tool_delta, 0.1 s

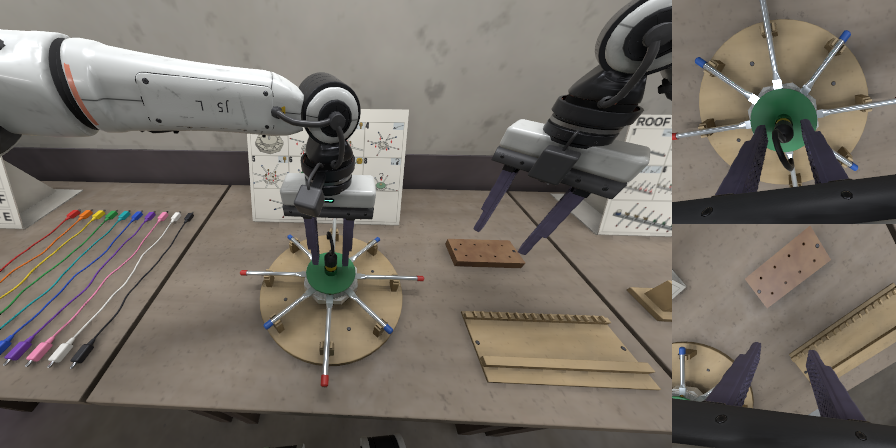R 282 270 264, 0 100 0, 68 0 -73, 60. L -10 335 266, 0 100 0, -100 0 6, 44. Base. Camera 1222, 0 68 73, 100 0 0

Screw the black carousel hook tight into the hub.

L500500500500500500497
